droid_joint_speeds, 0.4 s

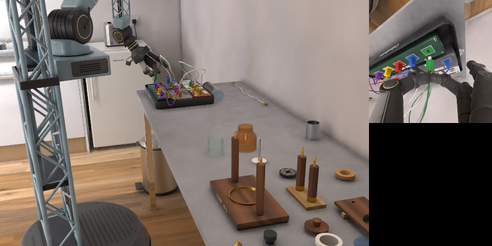R joints -42 46 13 115 -78 47 75, 556 374 115, 51 -31 -80, 67 73 14, 0, tips 0 -11 159, 30 95 176, 0 7 162, -30 94 176. Torso joints 577. Base. Camera -250 -1659 599, 41 85 -33, 90 -44 -3

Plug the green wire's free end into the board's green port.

[-0.02, 0.03, 0.00, -0.03, 0.03, 0.04, -0.04, 1.00, 0.000, 0.000, 0.000, 0.000, 0.005, -0.002, 0.000, 0.000, 0.000, 0.000, 0.009, -0.003, 0.000, 0.000, 0.000, 0.000]
